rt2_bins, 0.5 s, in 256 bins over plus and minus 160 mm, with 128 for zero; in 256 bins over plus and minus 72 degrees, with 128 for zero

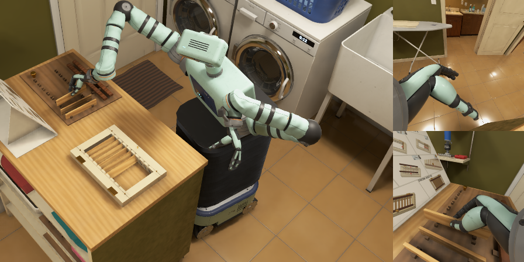R 628 -328 72, 60 12 -79, 18 -98 -1, 0, tips 13 32 104, 14 46 105, 5 37 59. L 370 397 256, 72 2 -69, 26 -93 25, 81, tips 13 10 103, 18 -89 104, 3 -89 105. Base. Camera 1101 1128 1505, -43 -52 -74, -83 55 10

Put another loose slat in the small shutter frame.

0 124 206 146 143 132 128 255 128 128 128 128 128 128 128 128 127 128 128 128 128 128 128 0 128 128 128 128 128 128 128 128 128 128 128 128
